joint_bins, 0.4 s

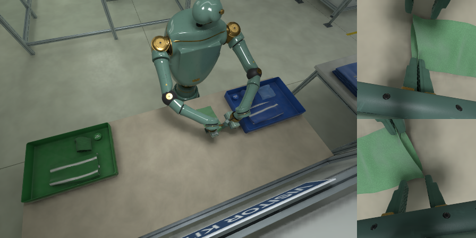R joints 73 11 -79 59 107 -89 -20, 554 -35 55, -6 26 -96, 100 1 -6, 32. L joints 71 19 -77 68 106 -87 -20, 545 61 63, -4 -31 -95, -100 1 4, 2. Torso joints 342. Base. Camera 870 -439 1094, -42 19 -89, 34 94 4

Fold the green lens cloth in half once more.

124 117 127 113 120 136 122 74 128 128 128 128 128 128 128 11 128 128 128 128
